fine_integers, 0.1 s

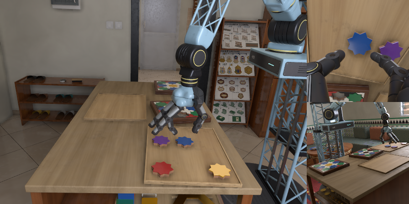R 557 363 65, -1 0 -100, 97 23 -1, 58, tips 0 -42 176, 30 125 157, 0 40 178, -30 124 157. Base. Camera 680 1173 466, 0 -94 -34, -100 -2 4
55656,36310,6492,-19497,-24575,149,5795,0,-4171,17610,3034,12454,15681,0,3954,17807,-3034,12427,15744,0,0,0

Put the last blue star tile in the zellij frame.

55928,37923,5194,-19223,-24807,-19,5788,0,-4227,17632,3034,12434,15716,0,3969,17839,-3034,12461,15724,-1,3,0
